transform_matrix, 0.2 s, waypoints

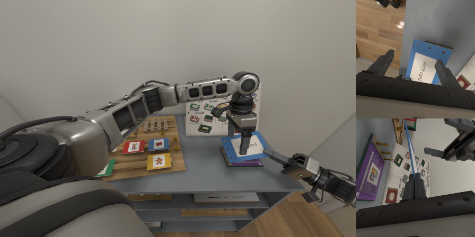R 544 -40 122, 4 100 3, -36 -1 93, 1. L 470 66 174, -9 -21 -97, 78 60 -20, 91. Base. Camera 108 53 503, 63 49 -60, 62 -79 0
right matrix: -0.933 -0.357 0.040 0.544 0.048 -0.013 0.999 -0.040 -0.356 0.934 0.029 0.122; gripper: 0.001
left matrix: -0.622 0.777 -0.095 0.470 0.776 0.595 -0.208 0.066 -0.106 -0.203 -0.973 0.174; gripper: 0.091
base: 0.000 0.000 0.000

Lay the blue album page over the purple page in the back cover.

right matrix: -0.969 -0.225 0.098 0.575 0.078 0.096 0.992 -0.052 -0.232 0.970 -0.075 0.101; gripper: 0.000
left matrix: -0.624 0.780 -0.034 0.483 0.780 0.621 -0.075 0.046 -0.038 -0.074 -0.997 0.135; gripper: 0.110
